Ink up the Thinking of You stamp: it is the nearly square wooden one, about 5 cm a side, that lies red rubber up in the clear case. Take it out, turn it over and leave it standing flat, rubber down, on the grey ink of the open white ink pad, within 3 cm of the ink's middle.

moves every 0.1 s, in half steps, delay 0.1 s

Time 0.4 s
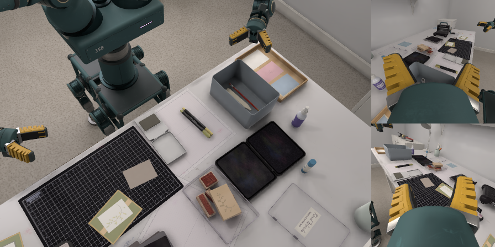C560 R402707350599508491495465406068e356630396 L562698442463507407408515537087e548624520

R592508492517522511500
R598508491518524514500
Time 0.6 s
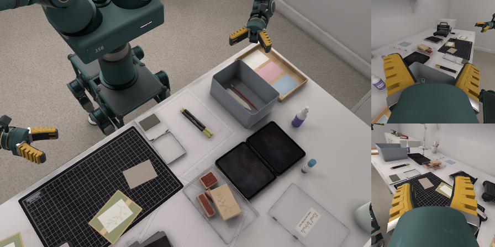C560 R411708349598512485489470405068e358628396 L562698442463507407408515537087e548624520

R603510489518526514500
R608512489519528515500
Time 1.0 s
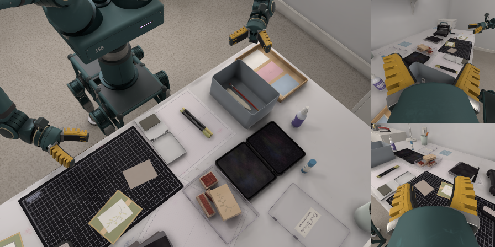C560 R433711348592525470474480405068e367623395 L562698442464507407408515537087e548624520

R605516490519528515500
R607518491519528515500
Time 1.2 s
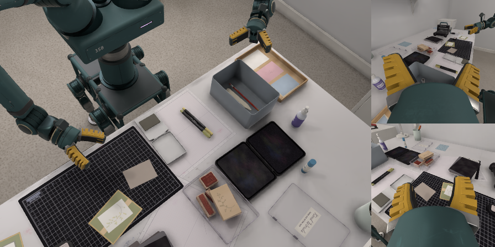C560 R444712347587532463466485407068e372622393 L562698442464507407408515537087e548624520

R607518491519528515500
R604520492518528514500
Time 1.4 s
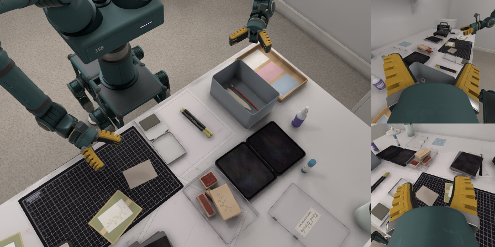C560 R455714346581539457457490410068e379622392 L562698442464507407408515537087e548624520

R598522491518526514500
R596522490518526514500
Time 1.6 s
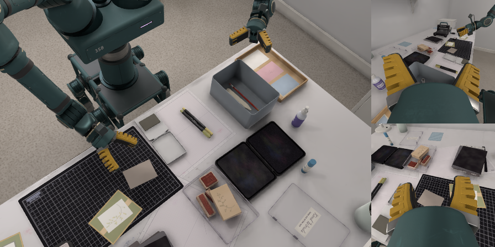C560 R465716345575546452449493414068e388622390 L562698442464507407408515537087e548624520

R584520490515524510500
R567516493511520508500e600494512
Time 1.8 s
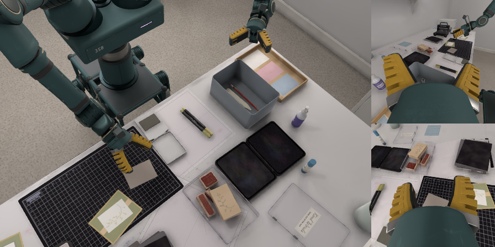C560 R475719344569552449443496418068e399622389 L562698442464507407408515537087e548624520

R553516494510516507500e613486526
R549516497510514507500e637480545
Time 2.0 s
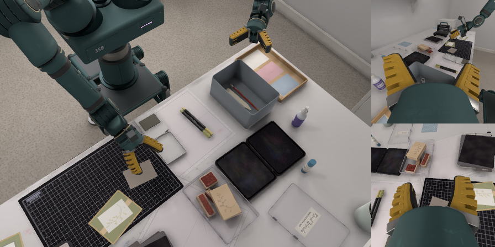C560 R482720344564556447438498422068e409621390 L562698442464507407408515537087e548624520

R554516497510514507500e651486561
R560518493511516508500e658502574
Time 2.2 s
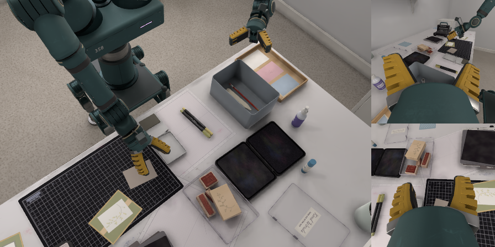C560 R487722344560560447434499425068e422620394 L562698442464507407408515537087e548623520

R565518492511518510500e647518578
R579526492512522511500e638538577
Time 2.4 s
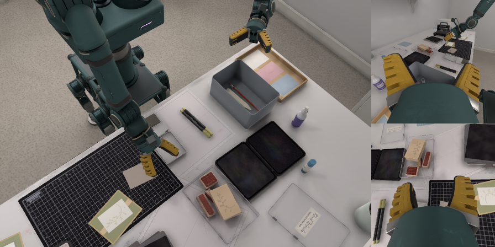C560 R493724343555564446430500428068e437620401 L562698442464507407408515537087e548624520

R593536490516526513500e622558569
R599542491516524513500e599572552
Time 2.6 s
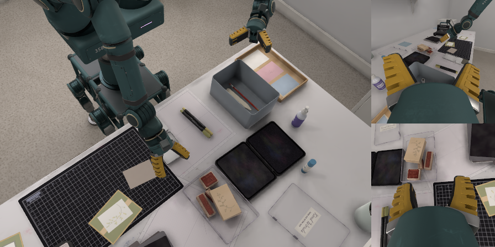C560 R502727343548568445425500434068e451623409 L562698442464507407408515537087e548624520

R595546491513520509500e574578535
R585548493508514506500
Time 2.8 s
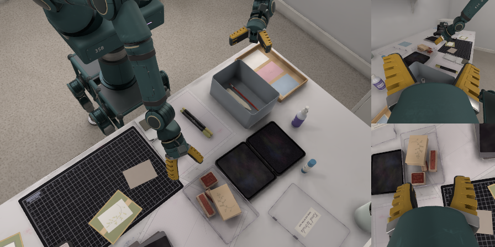C560 R512731342541573446420500440068e461630415 L562698442464507407408514537087e547624520

R573548491504508505500
R554542492
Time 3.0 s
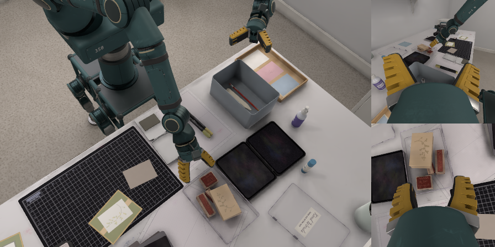C560 R521736341537575446417500444068e467638417 L562698442464507407408515537087e548623520

R528528490
R512514495
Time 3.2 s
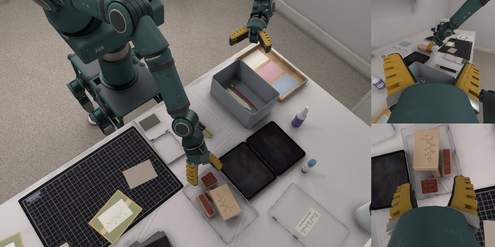C560 R526740341536576446417500444068e469645416 L562698442464507407408514537087e548624520

hold
hold
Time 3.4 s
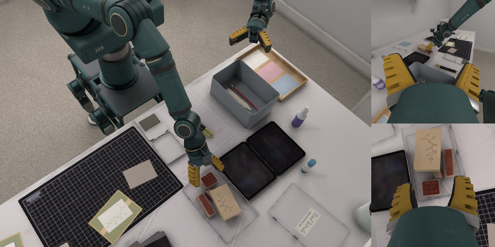C560 R527741340536576446417500444068e469648416 L562698442464507407408515537087e548624520

hold
hold
R501512494
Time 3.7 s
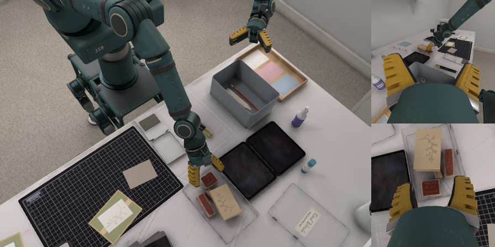C560 R527741340536576446417500444068e469648416 L562698442463507407408515537087e548624520

R501524489500502500500
R502532488
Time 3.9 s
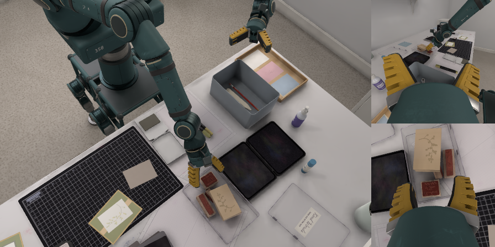C560 R527743339536576446417500444068e469649415 L562698442463507407408515537087e548624520

R504528488
R500526491
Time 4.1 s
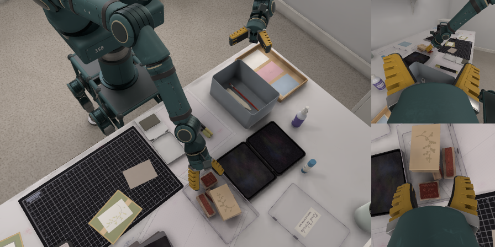C560 R527746338536576446416500445068e469652414 L562698442463507407408514537087e548624520

R496526495
R491516495
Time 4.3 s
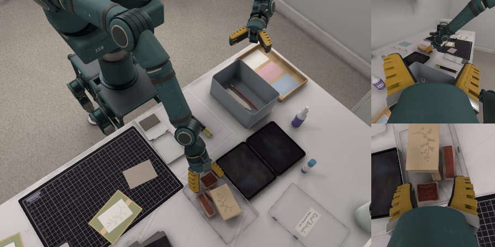C560 R527748337536576446416500445068e469655413 L562698442463507407408515537087e548624520

R488506493
R487500491
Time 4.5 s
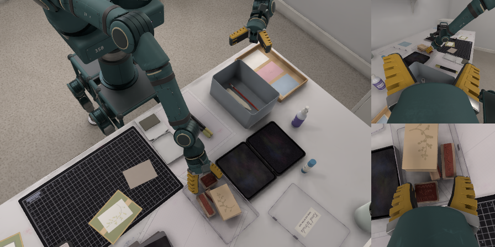C560 R526750337536576446416500445068e469657413 L562698442463507407408514537087e548624520

R490500493
hold
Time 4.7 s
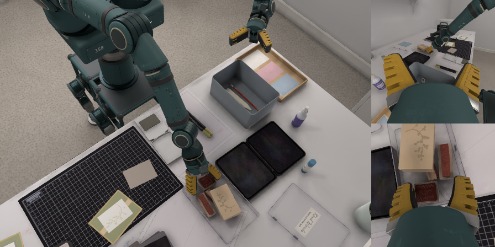C560 R525750336536576446416500445068e468657412 L562698442463507407408515537087e548624520

R499498502500500500490
R512496511500498500500
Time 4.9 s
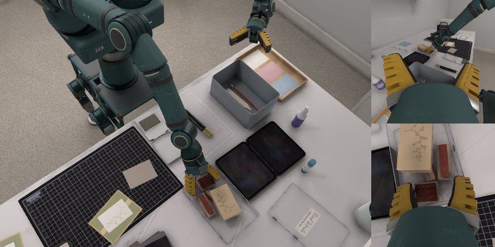C560 R525750336536576446416500445068e468656412 L562698442463507407408515537087e548624520

R525492520500494500500
R523494517
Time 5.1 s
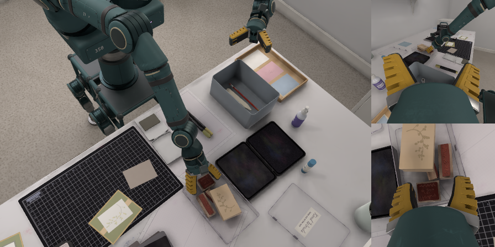C560 R526749337536576446417500444068e468656412 L562698442463507407408515537087e548624520

hold
hold
